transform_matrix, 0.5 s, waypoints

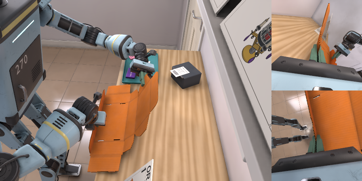R 379 -121 38, -2 42 -91, 100 2 -2, 3. L 573 61 130, 17 -97 -19, -88 -24 41, 2. Base. Camera 613 -734 811, -7 74 -67, 99 10 0
right matrix: -0.010 1.000 -0.023 0.379 0.906 0.019 0.423 -0.121 0.423 -0.016 -0.906 0.038; gripper: 0.003
left matrix: 0.446 -0.878 0.171 0.573 -0.099 -0.238 -0.966 0.061 0.889 0.414 -0.193 0.130; gripper: 0.002
base: 0.000 0.000 0.000

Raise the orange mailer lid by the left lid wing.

right matrix: -0.001 1.000 0.004 0.384 0.901 -0.001 0.435 -0.120 0.435 0.004 -0.901 0.044; gripper: 0.000
left matrix: 0.077 -0.983 0.164 0.530 -0.117 -0.172 -0.978 0.059 0.990 0.056 -0.129 0.129; gripper: 0.000
